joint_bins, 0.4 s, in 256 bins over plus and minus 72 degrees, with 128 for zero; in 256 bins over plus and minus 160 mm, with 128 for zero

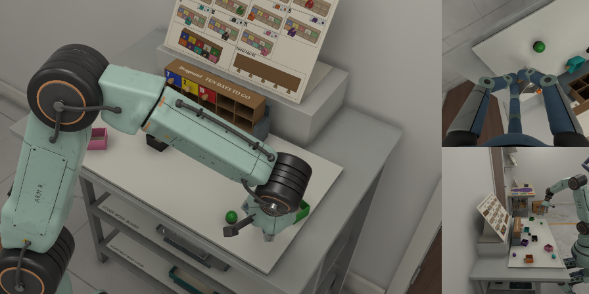R joints 57 4 108 38 69 -114, 329 -268 889, 31 26 -92, 69 60 40, 5, tips 0 -5 145, 12 5 146, -12 5 146. Torso joints 60. Base. Camera -250 -589 1732, 57 43 -70, 63 -78 3

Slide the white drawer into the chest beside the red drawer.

105 112 138 129 111 169 0 128 128 128 128 128 128 128 128 128 128 128 128 128
